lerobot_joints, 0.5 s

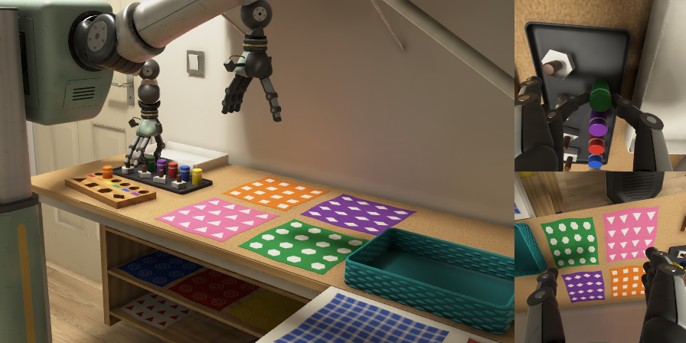R joints 161 64 -145 130 -84 28 54, 380 -363 1111, 0 1 -100, 1 100 1, 126, tips 0 -75 145, 23 74 147, 0 74 147, -23 74 147. L joints 89 36 -114 81 -65 3 -43, 578 262 830, 0 0 -100, 100 2 0, 27, tips 0 23 145, 23 -88 140, 0 -21 146, -23 -87 141. Torso joints 761. Base. Camera -724 -1275 1373, 75 60 -28, 64 -77 3
{"right_j1.pos": 161.3, "right_j2.pos": 64.3, "right_j3.pos": -145.1, "right_j4.pos": 129.9, "right_j5.pos": -83.9, "right_j6.pos": 27.6, "right_j7.pos": 53.7, "right_grip.pos": 100, "right_thumb_x.pos": 0.0, "right_thumb_y.pos": -75.3, "right_thumb_z.pos": 145.1, "right_index_x.pos": 23.0, "right_index_y.pos": 73.6, "right_index_z.pos": 146.7, "right_middle_x.pos": 0.0, "right_middle_y.pos": 73.6, "right_middle_z.pos": 146.7, "right_ring_x.pos": -23.0, "right_ring_y.pos": 73.6, "right_ring_z.pos": 146.7, "left_j1.pos": 88.9, "left_j2.pos": 35.9, "left_j3.pos": -114.0, "left_j4.pos": 80.7, "left_j5.pos": -65.5, "left_j6.pos": 3.0, "left_j7.pos": -43.0, "left_grip.pos": 21, "left_thumb_x.pos": 0.0, "left_thumb_y.pos": 23.4, "left_thumb_z.pos": 145.0, "left_index_x.pos": 23.0, "left_index_y.pos": -88.3, "left_index_z.pos": 140.0, "left_middle_x.pos": 0.0, "left_middle_y.pos": -21.3, "left_middle_z.pos": 146.3, "left_ring_x.pos": -23.0, "left_ring_y.pos": -86.8, "left_ring_z.pos": 141.0, "t1.pos": 760.7, "forward.pos": 0.0, "left.pos": 0.0, "turn_left.pos": 0.0}

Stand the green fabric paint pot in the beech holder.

{"right_j1.pos": 161.3, "right_j2.pos": 64.3, "right_j3.pos": -145.1, "right_j4.pos": 130.0, "right_j5.pos": -84.0, "right_j6.pos": 27.6, "right_j7.pos": 53.7, "right_grip.pos": 100, "right_thumb_x.pos": 0.0, "right_thumb_y.pos": -75.3, "right_thumb_z.pos": 145.1, "right_index_x.pos": 23.0, "right_index_y.pos": 73.6, "right_index_z.pos": 146.8, "right_middle_x.pos": 0.0, "right_middle_y.pos": 73.6, "right_middle_z.pos": 146.8, "right_ring_x.pos": -23.0, "right_ring_y.pos": 73.6, "right_ring_z.pos": 146.8, "left_j1.pos": 94.3, "left_j2.pos": 38.9, "left_j3.pos": -111.3, "left_j4.pos": 88.1, "left_j5.pos": -71.5, "left_j6.pos": 4.0, "left_j7.pos": -39.5, "left_grip.pos": 10, "left_thumb_x.pos": 0.0, "left_thumb_y.pos": 14.8, "left_thumb_z.pos": 142.8, "left_index_x.pos": 23.0, "left_index_y.pos": -79.1, "left_index_z.pos": 145.2, "left_middle_x.pos": 0.0, "left_middle_y.pos": -8.4, "left_middle_z.pos": 142.3, "left_ring_x.pos": -23.0, "left_ring_y.pos": -78.7, "left_ring_z.pos": 145.0, "t1.pos": 760.7, "forward.pos": 0.0, "left.pos": 0.0, "turn_left.pos": 0.0}
